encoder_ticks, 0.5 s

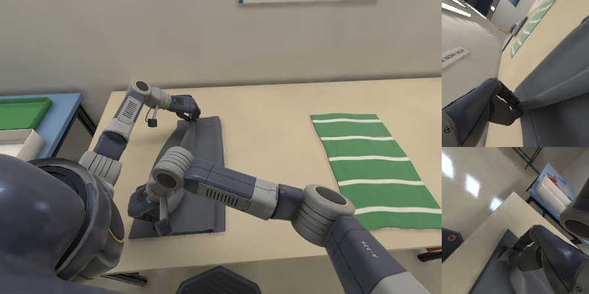R joints -32 60 -70 72 68 -68 -25, 202 276 872, 5 -9 -99, -49 86 -10, 0, tips 14 38 125, 18 53 126, 5 52 126, -12 47 122, -28 48 109. L joints 53 53 -48 47 88 -72 -96, 604 377 852, 35 -9 -93, -45 86 -25, 2, tips 15 -34 125, 21 -50 126, 5 -51 126, -13 -47 122, -28 -49 110. Torso joints 582. Base. Head 24 52. Camera 102 34 1436, 56 25 -79, 41 -91 0
1683,2726,1249,2862,2819,1270,1761,0,14,38,125,18,53,126,5,52,126,-12,47,122,-28,48,109,2656,2652,1504,2583,3051,1234,954,2,15,-34,125,21,-50,126,5,-51,126,-13,-47,122,-28,-49,110,582,0,0,2048,2320,2639

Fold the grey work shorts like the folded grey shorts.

1665,2696,1223,2806,2819,1327,1718,0,19,70,108,19,35,117,5,42,121,-12,48,122,-28,48,109,2643,2644,1512,2532,3065,1238,901,0,19,-69,109,19,-31,117,5,-40,121,-12,-47,122,-28,-49,109,582,0,0,2048,2320,2640
